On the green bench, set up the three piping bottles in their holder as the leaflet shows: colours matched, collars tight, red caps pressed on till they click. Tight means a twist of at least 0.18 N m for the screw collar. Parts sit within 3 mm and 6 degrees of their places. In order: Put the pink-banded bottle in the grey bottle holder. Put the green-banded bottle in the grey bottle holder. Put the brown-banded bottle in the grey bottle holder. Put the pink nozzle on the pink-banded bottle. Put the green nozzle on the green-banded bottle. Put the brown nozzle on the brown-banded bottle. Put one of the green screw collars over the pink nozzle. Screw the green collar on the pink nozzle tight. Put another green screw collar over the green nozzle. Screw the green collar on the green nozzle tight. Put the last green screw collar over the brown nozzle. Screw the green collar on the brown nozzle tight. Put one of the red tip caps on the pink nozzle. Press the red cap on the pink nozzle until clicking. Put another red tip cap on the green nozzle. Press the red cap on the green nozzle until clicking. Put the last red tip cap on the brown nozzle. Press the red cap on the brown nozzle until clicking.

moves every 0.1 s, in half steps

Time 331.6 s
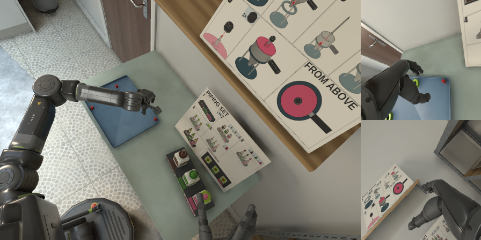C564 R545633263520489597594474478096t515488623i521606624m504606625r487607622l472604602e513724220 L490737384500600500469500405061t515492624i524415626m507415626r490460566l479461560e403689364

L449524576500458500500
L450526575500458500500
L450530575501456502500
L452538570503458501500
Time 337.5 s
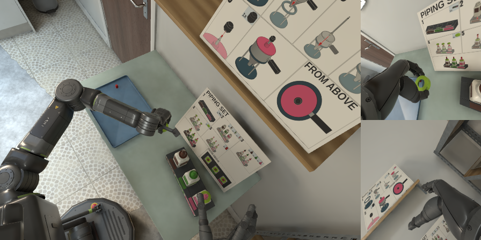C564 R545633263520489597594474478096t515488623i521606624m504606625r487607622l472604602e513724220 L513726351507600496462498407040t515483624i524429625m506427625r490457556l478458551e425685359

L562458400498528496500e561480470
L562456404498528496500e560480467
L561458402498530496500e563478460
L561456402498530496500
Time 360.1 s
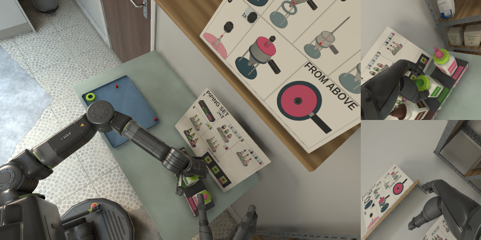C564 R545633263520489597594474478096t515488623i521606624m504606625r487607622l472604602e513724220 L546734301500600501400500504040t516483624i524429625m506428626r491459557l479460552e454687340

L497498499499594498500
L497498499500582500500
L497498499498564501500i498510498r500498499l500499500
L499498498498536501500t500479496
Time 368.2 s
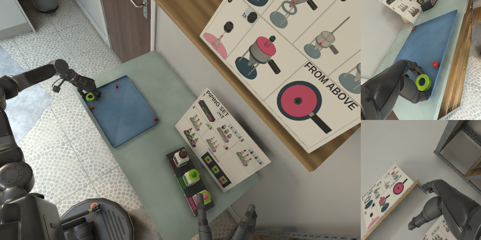C564 R545633263520489597594474478096t515488623i521606624m504606625r487607622l472604602e513724220 L412767408500600500401500511052t515487624i524420626m506420625r490460566l479461560e352691352

hold
L501498497
Lm501500500
hold
Lt500495500i500505500m500505500
hold
Lt500495500i500505500m500505500
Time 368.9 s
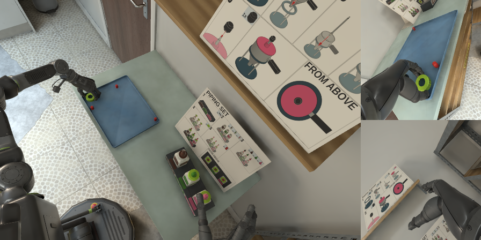C564 R545633263520489597594474478096t515488623i521606624m504606625r487607622l472604602e513724220 L412766408500600500401500511044t515483625i524424626m506424625r490460566l479461560e352691352

Lt500496500i500506500m500505500
Lt500501500i500506500m500501500
Lt500496499i500502499m500502499
Lt501487498i499505499m500505499r500500498l500500498
Lt502478496i499508498m500509498r500500497
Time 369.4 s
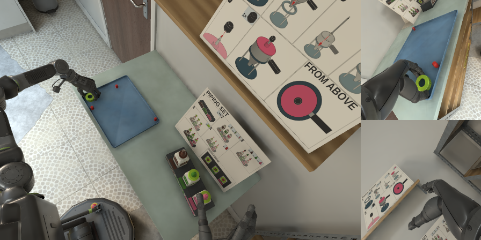C564 R545633263520489597594474478096t515488623i521606624m504606625r487607622l472604602e513724220 L412767408500600500401500511042t515483624i524426625m506426625r490460566l479461559e352691352

L506484495t502477495i499510498m499510497r500500497l500500497
L515460489500502500500t502478495i498512498m499511497r500500497
L532444474498506501500m500512497r500500497l501500498
L557442457498512501500r500500497l501499498
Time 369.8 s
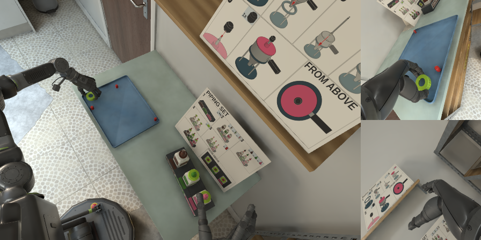C564 R544633263520489597594474478096t515488623i521606624m504606625r487607622l472604602e513724220 L415761406500600500401500512040t515481624i524426626m506426625r490460562l479460556e351690351

L581450442498516501500t501478495r500500497l501499498
L594452436498518501500l500500498
L599454431496518502500r500499497l500500498
L597454432496518502500
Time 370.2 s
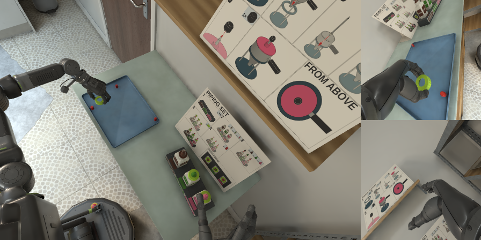C564 R545633263520489597594474478096t515488623i521606624m504606625r487607622l472604602e513724220 L432752395499600498403499523040t515481624i524426626m506426625r491460559l479460553e354690353

L598454430496518502500l500499498
L595454433496518502500
L596454430496518502500r499499499
L596454430498518501500
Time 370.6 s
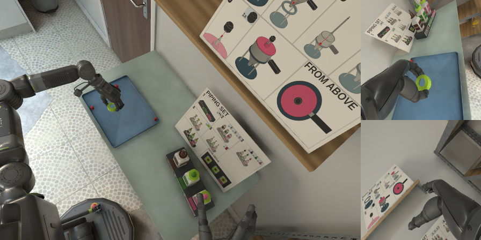C564 R545633263520489597594474478096t515488623i521606624m504606625r487607622l472604602e513724220 L451744382497600496406499535040t515481624i524426626m506426625r490459557l479459552e363693358

L596454430498518501500
L596456430498518501500r500498499l500499499e581504525
L596454430496518502500
L594454431496518502500
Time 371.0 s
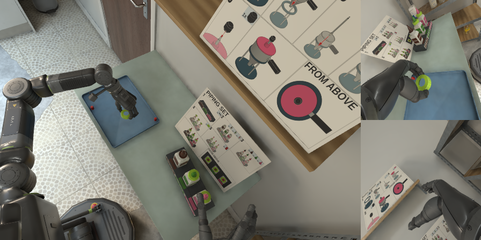C564 R545633263520489597594474478096t515488623i521606624m504606625r487607622l472604602e513724220 L469735369495600495411498546040t515481624i524426626m506426625r490457556l478458551e379694363

L594456431496518502500
L596454430498518501500
L596454430498518501500e606488501
L594454431497518499500
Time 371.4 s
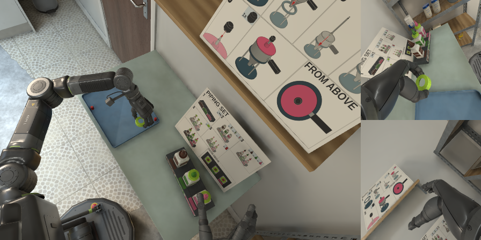C564 R545633263520489597594474478096t515488623i521606624m504606625r487607622l472604602e513724220 L488727356494600494418498557040t515481624i524426626m506426625r490457556l478458551e398694365

L596454430498518501500
L596454430498518501500
L595454429498518501500
L595454429498518501500e617472458
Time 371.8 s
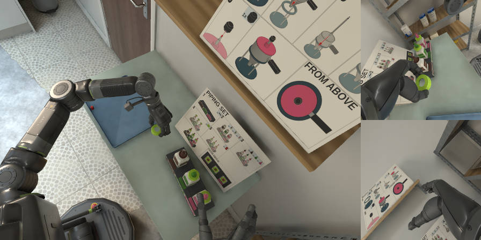C564 R545633263520489597594474478096t515488623i521606624m504606625r487607622l472604602e513724220 L507719344492599493425499566040t515481624i524426626m506426625r490457556l478458551e421691361

L595456429498518501500e617468447
L596456430498518501500e617466434
L590466433498518501500e615472424
L586482437497516499500e608478418
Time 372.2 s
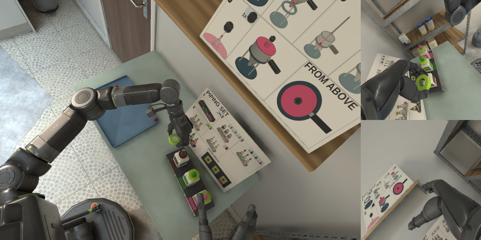C564 R545633263520489597594474478096t515488623i521606624m504606625r487607622l472604602e513724220 L525711331490599492434499575040t515481624i524426626m506426625r490457556l478458551e443684349

L567510448497514499500
L542536468500510500500
L519544485500508500500
L506526495
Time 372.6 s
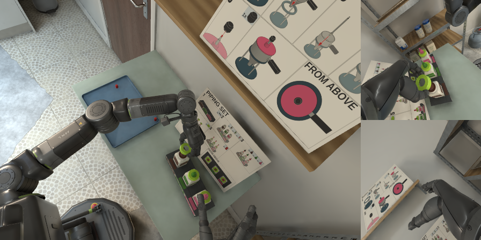C564 R545633263520489597594474478096t515488623i521606624m504606625r487607622l472604602e513724220 L535716324488599492440500580040t515481624i524426626m506426625r490457556l478458551e455685339

hold
hold
hold
hold
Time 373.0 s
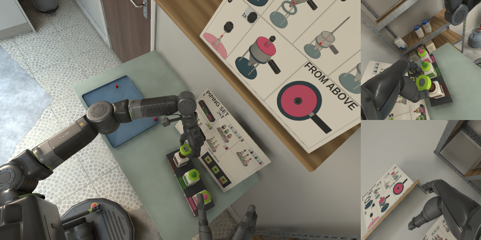C564 R545633263520489597594474478096t515488623i521606624m504606625r487607622l472604602e513724220 L536717323489599492441500581040t515481624i524426626m506426625r490457556l478458551e455686338

hold
L496498500
hold
hold
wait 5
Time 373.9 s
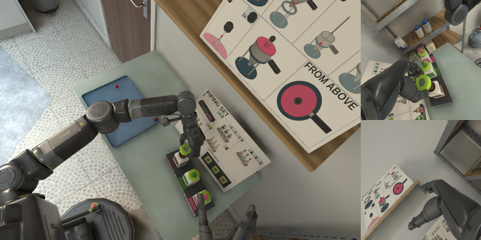C564 R545633263520489597594474478096t515488623i521606624m504606625r487607622l472604602e513724220 L535717324489599492441500581040t515481624i524426626m506426625r490457556l478458551e455686339

hold
L496514495
L495530494
L495548494
L497552497
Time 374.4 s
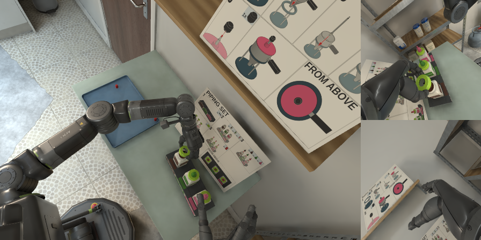C564 R545633263520489597594474478096t515488623i521606624m504606625r487607622l472604602e513724220 L535722323489599492441500581040t515481624i524426626m506426625r490457556l478458551e454689340

L498550501
L501538502
L502522499
L499512498
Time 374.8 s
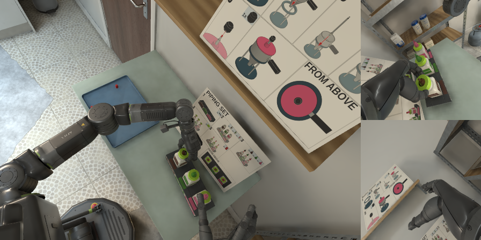C564 R545633263520489597594474478096t515488623i521606624m504606625r487607622l472604602e513724220 L535731323489599491441500581040t515481624i524426626m506426625r490457556l478458551e454694341

L496504495
L491502495502500499500e494496507
L491500495506500493500
L493498494509500487500
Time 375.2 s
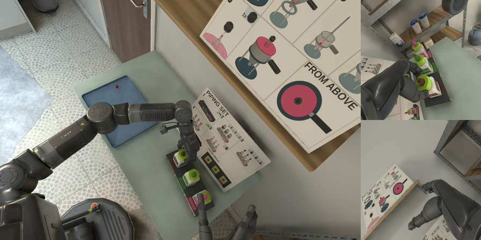C564 R545633263520489597594474478096t515488623i521606624m504606625r487607622l472604602e513724220 L535732323490599493441500581040t515481624i524426626m506426625r490457556l478458551e452694342

L494500496512500483500
L497502497510500484500
L497502499507500490500
L499504498
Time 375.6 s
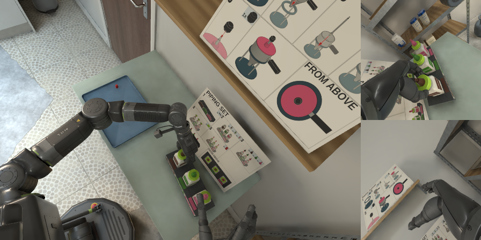C564 R545633263520489597594474478096t515488623i521606624m504606625r487607622l472604602e513724220 L535732323500600500441500580040t515481624i524426626m506426625r490457556l478458551e447695347

hold
hold
L499502498
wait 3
L499502498500528500500
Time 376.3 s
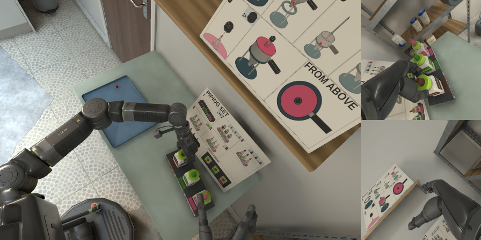C564 R545633263520489597594474478096t515488623i521606624m504606625r487607622l472604602e513724220 L535732323500600500441500580040t515481624i524426626m506427625r490457556l478458551e447695346

L499502498500558500500
L501502497500576500500
L500502496501574502500
L498502495500552500500
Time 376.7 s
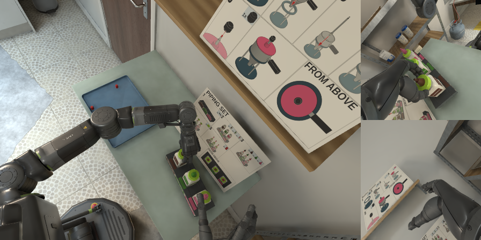C564 R545633263520489597594474478096t515488623i521606624m504606625r487607622l472604602e513724220 L535732323500600500478500597040t515481624i524426626m506427625r490457556l478458551e459693335

Lt500478495i499511498m499512496
hold
hold
hold
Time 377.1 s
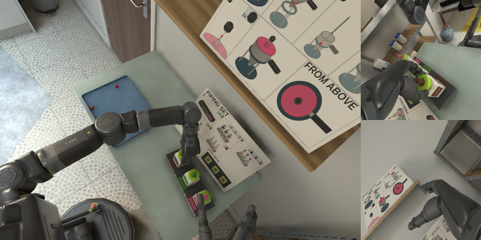C564 R545633263520489597594474478096t515488623i521606624m504606625r487607622l472604602e513724220 L535733323500600500488500599040t515481624i524426626m505427625r490457556l478458551e462692331

hold
Lt500487498i499507499m500507498
L499500498501502502500t500498500i500501500m500501500
Lt500501500i500499500m500499500
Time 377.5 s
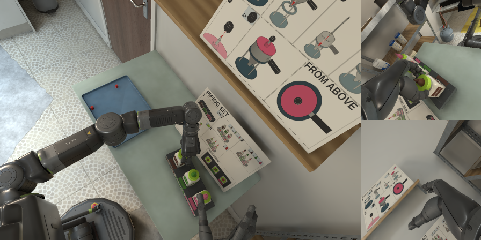C564 R545633263520489597594474478096t515488623i521606624m504606625r487607622l472604602e513724220 L535732323500600500489500599042t515483625i524426626m505426625r490457556l478458551e462692330

L497500499500498500500t500501500i500498500m500498500
L497502499500474500500t500501500i500498500m500498500
L496500500500448500500t500502500i500497500m500497500e443516574
L496498500500432500500t500505500i500495500m500495500r500502502l500501502
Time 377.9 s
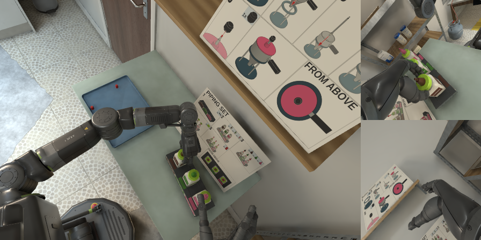C564 R545633263520489597594474478096t515488623i521606624m504606625r487607622l472604602e513724220 L535733323499600501468499595047t515485624i524423626m505423625r490457556l478458551e457694336

L495498498499418498500t500504500r500501504l500501503
L497498497499404498500t500501500m501497500r500503504l501502506
L497496499499396498500r500501506l500501504e425486558
L497496499499400498500r500501503l500500502
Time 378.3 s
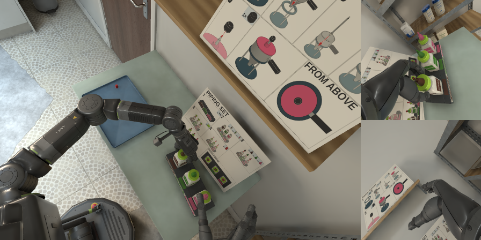C564 R545633263520489597594474478096t515488623i521606624m504606625r487607622l472604602e513724220 L535733323499600501418499558053t515487624i524419626m506420625r490460562l478460556e442694350

L497496497499404498500r500500502l500500502
L498498495500406500500r500500502
L498498496500406500500
L499496498500400500500r500500502l500500501
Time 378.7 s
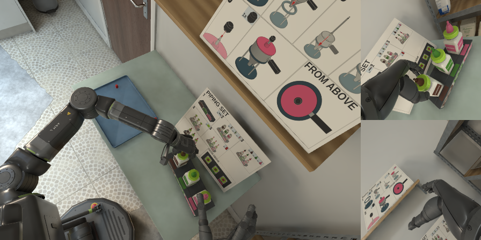C564 R545633263520489597594474478096t515488623i521606624m504606625r487607622l472604602e513724220 L534733323499600500400499499053t515487624i524419626m506419625r490460564l478460558e437688353

L499498498499394498500r500500502
L500496496500388500500
L500498496500384500500l501501501
L500496496503382501500
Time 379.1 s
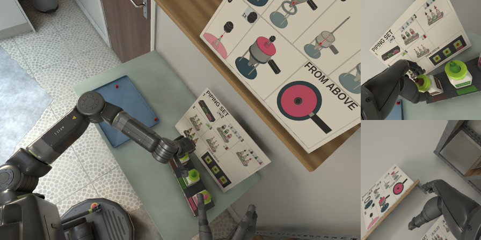C564 R545633263520489597594474478096t515488623i521606624m504606625r487607622l472604602e513724220 L534733323500600499427499432053t515487624i524419626m506419625r490460566l479461559e445684347

L499498498503380501500e582492424
L498498496501380502500
L497498497501380502500e575504409
L496498495501390502500e567490406
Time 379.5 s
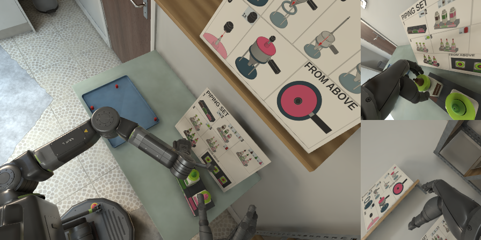C564 R545633263520489597594474478096t515488623i521606624m504606625r487607622l472604602e513724220 L535733323500600500496500400053t515487624i524419626m506419625r490460566l479461559e460684333

L497498497501406502500e553480413
L497496497501434502500e535476432
L497496499500466500500
L497496499500490500500
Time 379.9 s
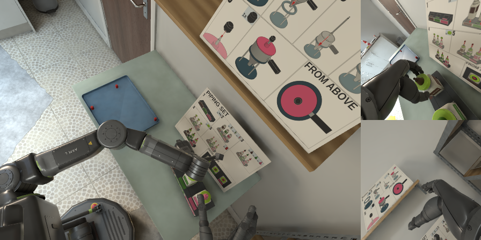C564 R545633263520489597594474478096t515488623i521606624m504606625r487607622l472604602e513724220 L535733322500600500534500406053t515487624i524419626m506419625r490460566l479461559e467680320

hold
hold
Lt500497500i500503500m500503500
Lt500495500i500505500m500505500
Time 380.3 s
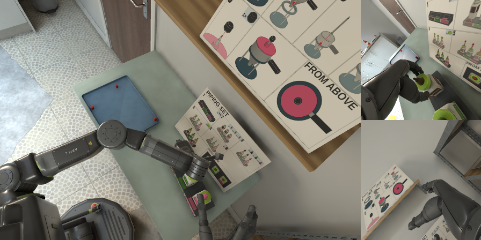C564 R545633263520489597594474478096t515488623i521606624m504606625r487607622l472604602e513724220 L535733322500600500534500406050t515486625i524421626m506421625r490460566l479461559e468680320

Lt500495500i500505500m500505500
Lt500496500i500506500m500505500
Lt499500500i500506500m500505500
Lt500493499i499504499m500503499r500500499
